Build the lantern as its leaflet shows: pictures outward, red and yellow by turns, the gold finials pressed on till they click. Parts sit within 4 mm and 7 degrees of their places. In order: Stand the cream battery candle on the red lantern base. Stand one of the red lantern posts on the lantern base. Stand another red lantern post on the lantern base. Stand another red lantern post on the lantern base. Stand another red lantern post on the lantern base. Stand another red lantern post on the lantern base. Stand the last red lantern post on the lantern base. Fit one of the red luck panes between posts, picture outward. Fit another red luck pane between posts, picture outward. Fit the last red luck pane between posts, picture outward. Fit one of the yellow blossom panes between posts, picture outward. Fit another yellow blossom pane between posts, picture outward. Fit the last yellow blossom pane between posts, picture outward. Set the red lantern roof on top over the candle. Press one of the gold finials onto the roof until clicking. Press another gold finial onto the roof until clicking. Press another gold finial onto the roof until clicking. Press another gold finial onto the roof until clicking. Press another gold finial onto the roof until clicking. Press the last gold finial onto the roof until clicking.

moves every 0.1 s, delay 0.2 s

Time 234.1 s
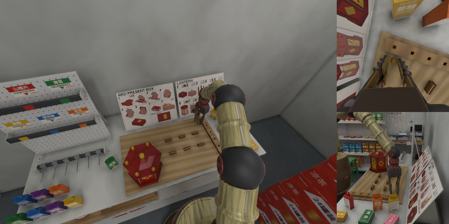C549 R561725426500600500563500422029e556589344

hold
hold
hold
R500498499500500500480
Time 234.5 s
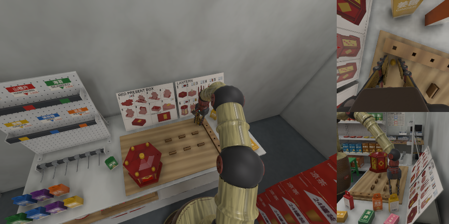C549 R561726426500600500563500422029e556590344

hold
hold
hold
hold
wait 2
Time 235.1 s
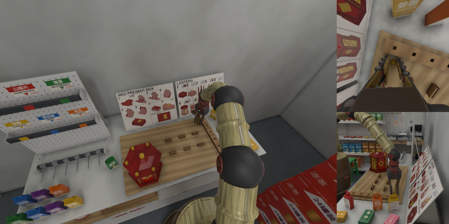C549 R561726427500600500563500422017e556590344

hold
hold
hold
hold
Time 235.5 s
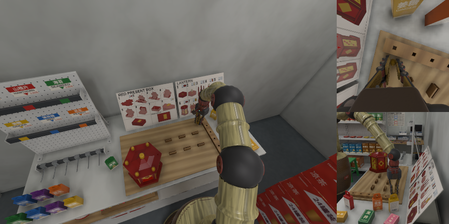C549 R561726427500600500563500422016e556590344

hold
R500488499
R499476498
R498462498
R497453495
R495444493
